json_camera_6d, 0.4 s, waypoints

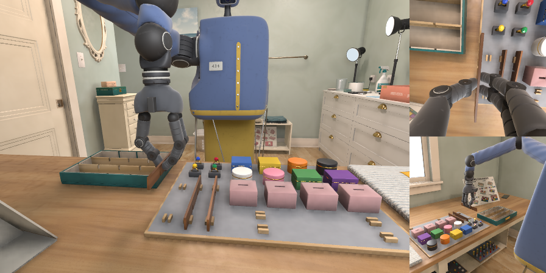R -101 56 536, 3 97 25, 99 0 -13, 0, tips 0 -10 176, 15 11 178, -15 11 178. Base. Camera 1059, -2 -97 -26
{"arm": {"position": [-0.101, 0.056, 0.536], "rotation": [0.129, -0.255, 0.958, 0.991, 0.004, -0.132], "gripper": 0.000, "thumb": [0.000, -0.010, 0.176], "index": [0.015, 0.011, 0.178], "middle": [-0.015, 0.011, 0.178]}, "base": [0.000, 0.000, 0.000]}

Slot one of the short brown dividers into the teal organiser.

{"arm": {"position": [-0.214, 0.039, 0.629], "rotation": [0.146, -0.267, 0.953, 0.989, 0.012, -0.148], "gripper": 0.000, "thumb": [0.000, 0.010, 0.167], "index": [0.015, -0.004, 0.170], "middle": [-0.015, -0.005, 0.171]}, "base": [0.000, 0.000, 0.001]}
